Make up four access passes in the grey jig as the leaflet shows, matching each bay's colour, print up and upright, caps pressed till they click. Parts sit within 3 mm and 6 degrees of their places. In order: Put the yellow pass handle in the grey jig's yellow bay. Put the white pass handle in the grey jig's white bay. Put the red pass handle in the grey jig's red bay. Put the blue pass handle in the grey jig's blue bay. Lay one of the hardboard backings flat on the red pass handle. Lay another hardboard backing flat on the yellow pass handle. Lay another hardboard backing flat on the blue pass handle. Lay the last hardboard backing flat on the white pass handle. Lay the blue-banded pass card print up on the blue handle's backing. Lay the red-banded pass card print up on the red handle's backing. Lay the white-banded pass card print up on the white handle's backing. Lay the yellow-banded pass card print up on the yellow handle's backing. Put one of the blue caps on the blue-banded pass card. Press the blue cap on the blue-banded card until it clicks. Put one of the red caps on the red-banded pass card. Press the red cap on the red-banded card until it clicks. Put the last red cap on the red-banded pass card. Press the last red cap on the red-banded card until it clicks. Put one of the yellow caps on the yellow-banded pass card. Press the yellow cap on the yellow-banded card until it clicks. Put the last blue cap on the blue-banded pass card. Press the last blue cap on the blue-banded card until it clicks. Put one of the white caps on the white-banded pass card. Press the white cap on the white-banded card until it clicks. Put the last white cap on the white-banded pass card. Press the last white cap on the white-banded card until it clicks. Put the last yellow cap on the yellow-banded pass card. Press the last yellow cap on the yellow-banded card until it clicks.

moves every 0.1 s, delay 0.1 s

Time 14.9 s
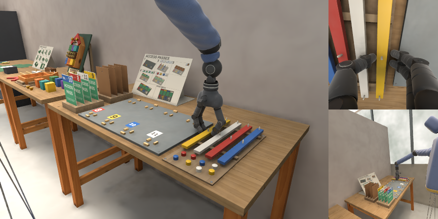C521 R547607472500600499427500568036t500470677i515528678m485528678e489470394

Rt500504499i500497499m500497499
Rt500506498i500495499m500495499
Rt500509497i500493498m500493498
hold
Rt500507498
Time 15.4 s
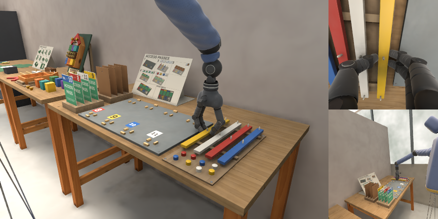C521 R547607472500600499427500568024t500477676i515523678m485523678e489470394

Rt500507498
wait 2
R499490500
R498481501
R494473503e500488497
R488472506e499486498
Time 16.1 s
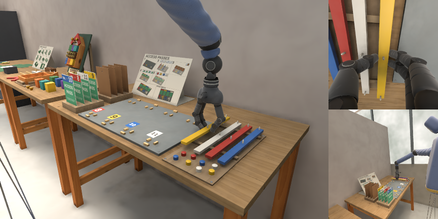C521 R546602473500600500427500568024t500477676i515523678m485523678e489469393

R478479514500500500500e500491502
R467489521e500497505
R459495527
R454500528
R453498531
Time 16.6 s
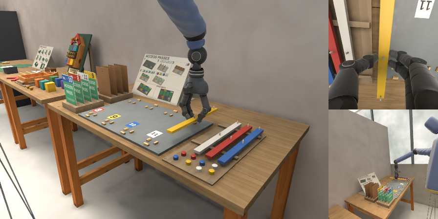C521 R531596483500600500427500568024t500477676i515523678m485523678e489464392

R452500530e501503518
R452500530e501502520
R453499530e501504520
R452499531e500503524
R453500530e500504524
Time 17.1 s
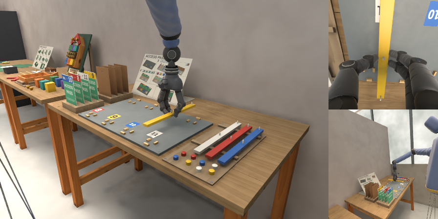C521 R506596499501600500427501568024t500477676i515523678m485523678e489464401

R452500530e500505525
R453499530e499504527
R452500530e498507530
R452500530e497506531
R454499531e496505533
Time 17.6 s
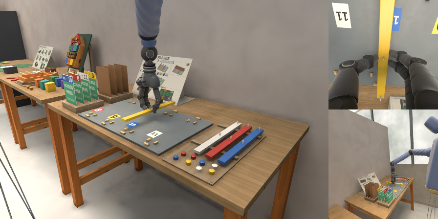C521 R481597515500600500427501568024t500477676i515523678m485523678e488465416

R454502530e495508534
R459503529e494508534
R464508526e494509532
R475507520
R484505513
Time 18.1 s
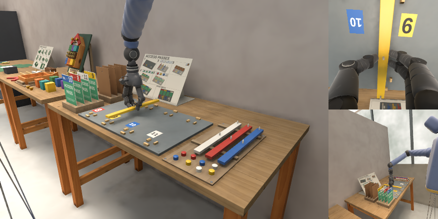C521 R459600530500600499427501568024t500477676i515523678m485523678e485468435

R492503506
hold
hold
hold
hold
R498503499
